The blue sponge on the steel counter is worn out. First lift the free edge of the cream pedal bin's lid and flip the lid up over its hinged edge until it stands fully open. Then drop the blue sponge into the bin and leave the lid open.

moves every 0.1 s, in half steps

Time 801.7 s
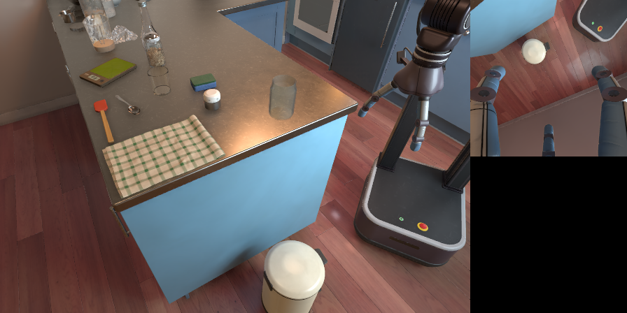C544 R593606386500600500588500452142t500418647i571541647m429541647e613545400

hold
R498500502496500504500t500506500i495497500m505497500
R494500504493500511500t500512500i490494500m510494500
R491496511485500521500t500511500i490494500m510494500
R487492515478500532500t500509499i491495499m509495499
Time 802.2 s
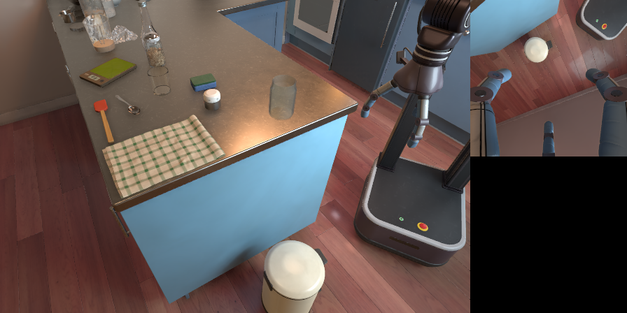C544 R592606386495600497588502452125t500429647i561535647m439535647e615545402

R487486519475500538500t500506500i491495500m509495500
R487478519473502542500t500505500i496498500m504498500
R487470519473502542500t500506500i496498500m504498500
R487464521473502544500t500500501i493496500m507496500
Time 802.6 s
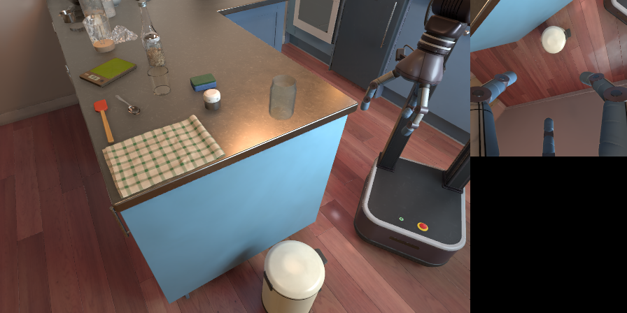C544 R589603389474595483585514450109t500437647i554531647m446531647e626545413

R492456525473500544500t500513501i476486498m524486498
R494450526473500544500t500501500i500500499m500500499
R498444528475500544500t500500499i507504500m493504500
R500438528475502544500
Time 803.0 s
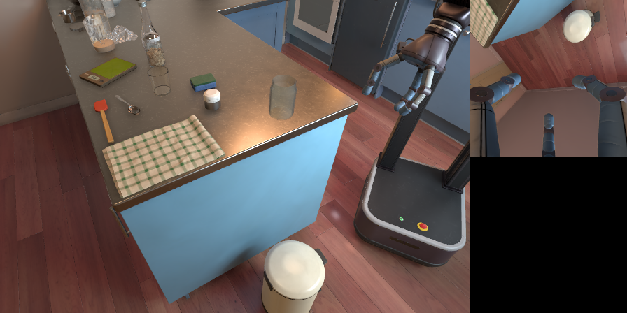C544 R587595392452582470580527447096t500441647i547527647m453527647e638545424

R504436530477502544500
R508434532477502542500
R510440529480502535500
R510450523484502527500
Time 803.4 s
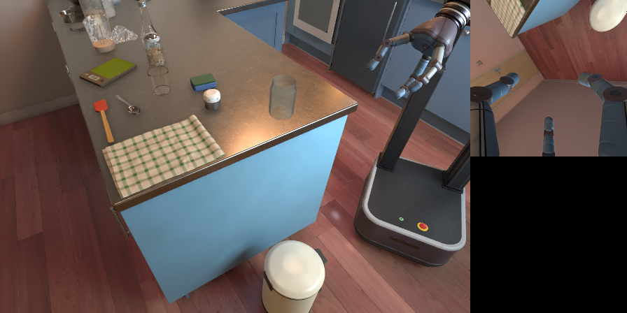C544 R588585397435565461572538442104t500440647i552530647m448530647e649545434

R507466516489500519500
R505480508495500510500
hold
hold
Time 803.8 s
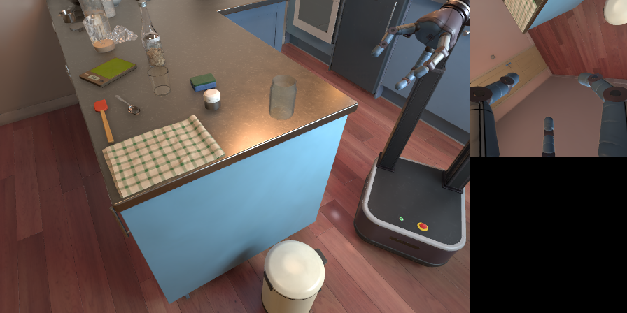C544 R588580399430557458569541440104t500440647i552530647m448530647e653545437

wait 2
R500502500
R500506500e500506500
R500514500e500514500
R500524500e500524500
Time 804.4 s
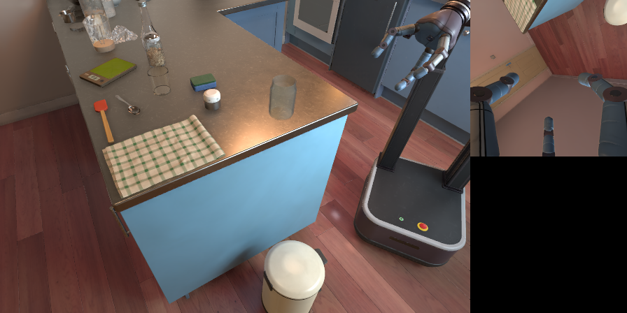C544 R589581399430557458569541440104t500440647i552530647m448530647e653545437

R500532500e500534500
R500540500e500542500
R500548500e500548500
R500558500e498554498
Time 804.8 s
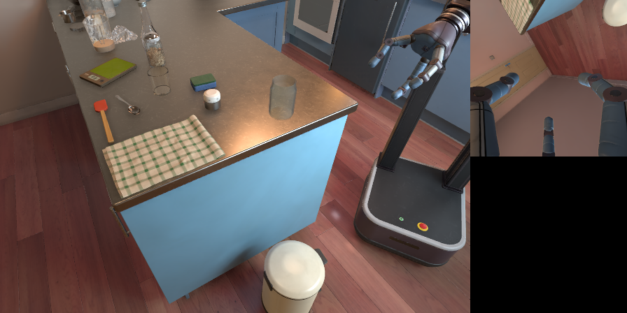C544 R589588399429557458569541440104t500440647i552530647m448530647e653551437

R500566500e496558498
R500572500e494560496
R500570500e496560498
R500568500e498560498
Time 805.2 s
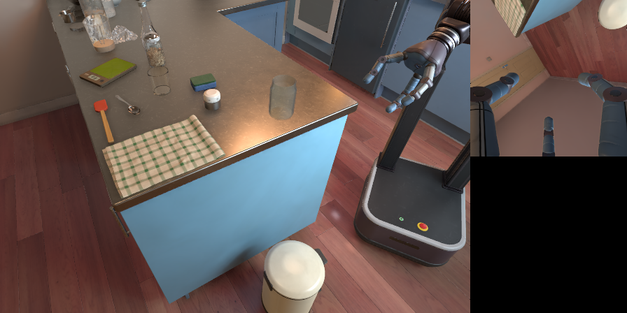C544 R589598399430559459569541440104t500440647i552530647m448530647e653561437

R500566500e498560498
R500568500e498560498
R500566500e498560498
R498566500e498560498
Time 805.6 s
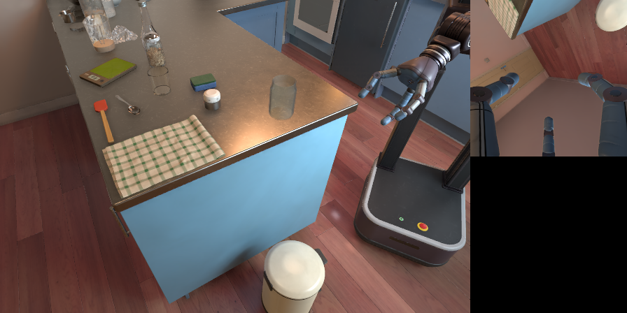C544 R589609399430559459569540440104t500440647i552530647m448530647e653571437

R500564500e500560500
R500564500e500560500
R500566500e500560500
R500566500e498560498
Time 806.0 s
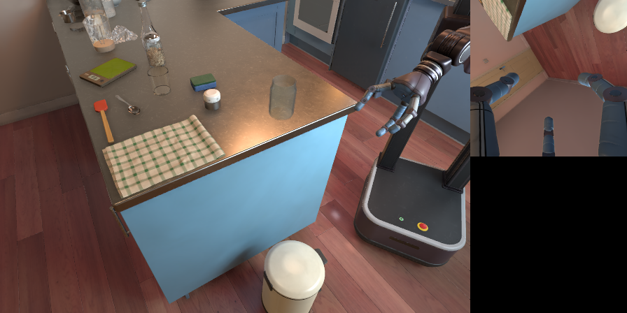C544 R589618399430559459569541440104t500440647i552530647m448530647e653581437

R500568500e498560498
R500568500e498560498
R500564500e500560500
R500564498e500560498
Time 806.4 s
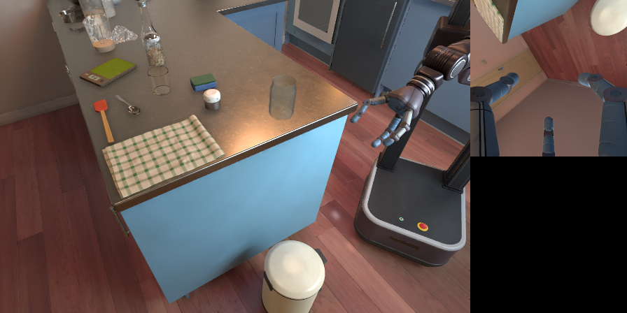C544 R589627399430559459569540440104t500440647i552530647m448530647e653591437

R500566500e500560498
R500568500e498560498
R500568500e498560500
R500568500e498560498
